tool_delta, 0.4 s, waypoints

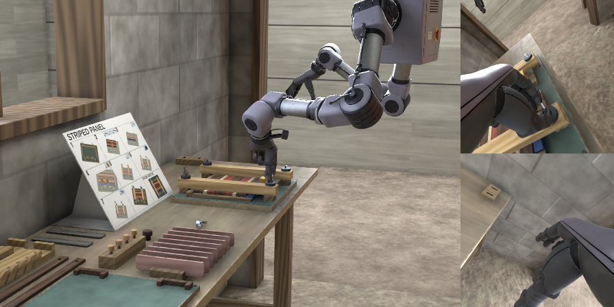R 287 360 2782, 0 100 0, -89 0 46, 96, tips 15 -12 123, 26 105 124, 5 106 125, -16 106 122, -40 102 103. L 122 501 2108, 0 100 0, -26 0 -97, 18, tips 22 -31 124, 22 -65 126, 5 -62 124, -11 -41 62, -27 -38 56. Base. Camera 597, 0 20 98, 100 -1 0

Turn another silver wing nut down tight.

R500499500500500500500t500500500i500500500r500500500 L502501498500500481501t494501500i500499500m500496501r500500501l500500500 B500500500
